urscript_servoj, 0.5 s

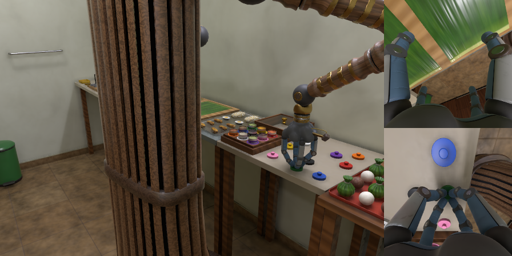R joints 58 78 -140 121 48 -57 -43, 416 -268 28, 0 0 -100, -57 82 0, 12, tips 0 -17 179, 16 0 179, 0 15 179, -15 0 179. L joints 9 67 87 67 -67 -84 13, 616 736 164, 0 0 -100, 0 -100 0, 195, tips 0 110 179, 110 0 179, 0 -110 179, -110 0 179. Torso joints 527. Base. Camera -667 -751 581, 67 67 -34, 70 -71 -2
servoj([1.0093, 1.3607, -2.4506, 2.1047, 0.8312, -0.9970, -0.7590]) # right
rq_move(239) # right
set_thumb([0.000, -0.017, 0.179]) # right
set_index([0.016, 0.000, 0.179]) # right
set_middle([0.000, 0.015, 0.179]) # right
set_ring([-0.015, 0.000, 0.179]) # right
servoj([0.1577, 1.1614, 1.5107, 1.1698, -1.1682, -1.4646, 0.2336]) # left
rq_move(0) # left
set_thumb([0.000, 0.110, 0.179]) # left
set_index([0.110, 0.000, 0.179]) # left
set_middle([0.000, -0.110, 0.179]) # left
set_ring([-0.110, 0.000, 0.179]) # left
set_torso([0.527])
set_base([0.000, 0.000, 0.0000])

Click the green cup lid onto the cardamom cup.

servoj([0.9800, 1.3834, -2.4031, 2.1396, 0.8726, -1.0356, -0.7385]) # right
rq_move(255) # right
set_thumb([0.000, -0.003, 0.171]) # right
set_index([-0.005, 0.000, 0.166]) # right
set_middle([-0.001, -0.005, 0.167]) # right
set_ring([0.006, 0.000, 0.166]) # right
set_base([0.000, 0.000, -0.0001])
